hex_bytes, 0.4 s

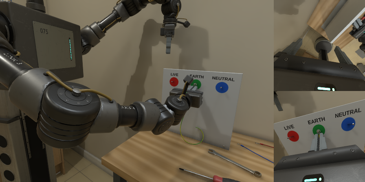R 242 131 608, 59 -17 79, 80 0 -59, 5. L 163 -29 789, 0 100 0, -21 0 -98, 110. Base. Camera 375, 0 23 97, 100 -2 0

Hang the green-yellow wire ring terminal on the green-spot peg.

800800800800800800A5D800800800800800800000800800800
